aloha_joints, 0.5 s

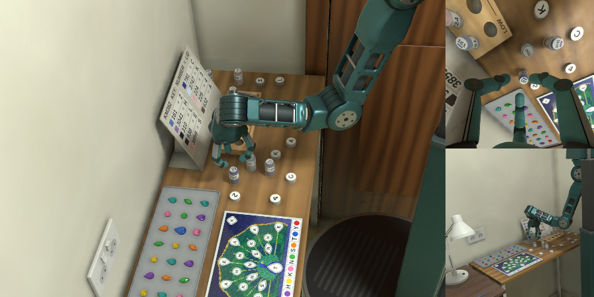R joints -45 14 100 -42 -105 -109, 396 212 90, 0 -1 -100, -76 65 0, 39, tips 0 -28 152, 24 14 152, -24 14 152. Torso joints 718. Base. Camera -205 1067 1258, 40 -55 -74, -86 -51 -9
[-0.779, 0.238, 1.739, -0.727, -1.827, -1.910, 0.26, 0.000, -0.028, 0.152, 0.024, 0.014, 0.152, -0.024, 0.014, 0.152, 0.718, 0.000, 0.000, 0.000]

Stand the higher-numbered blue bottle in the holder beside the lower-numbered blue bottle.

[-0.808, 0.228, 1.700, -0.710, -1.785, -1.873, 0.26, 0.000, -0.027, 0.152, 0.024, 0.014, 0.152, -0.024, 0.014, 0.152, 0.718, 0.000, 0.000, 0.000]
